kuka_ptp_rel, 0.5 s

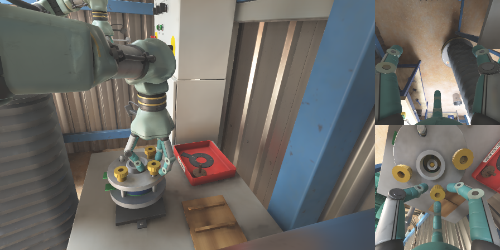R joints 116 75 -122 116 -117 96 -156, 393 -414 162, 0 0 -100, 97 -25 0, 44, tips 0 -30 147, 26 15 147, -26 15 146. L joints 117 46 -96 110 -108 118 -53, 438 220 329, 0 0 -100, 21 -98 0, 142, tips 0 82 147, 71 -41 147, -71 -41 147. Torso joints 382. Base. Camera 235 -782 462, 51 74 -43, 84 -54 5

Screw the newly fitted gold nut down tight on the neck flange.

R: PTP_REL {A1 0.01, A2 -0.06, A3 0.11, A4 -0.07, A5 0.12, A6 0.15, A7 -0.20}
R: GRIP(32.3)
R: SET_thumb({thumb_x 0.0, thumb_y 7.2, thumb_z -1.0})
R: SET_index({index_x -7.1, index_y -4.1, index_z -1.5})
R: SET_middle({middle_x 6.9, middle_y -3.5, middle_z -1.0})
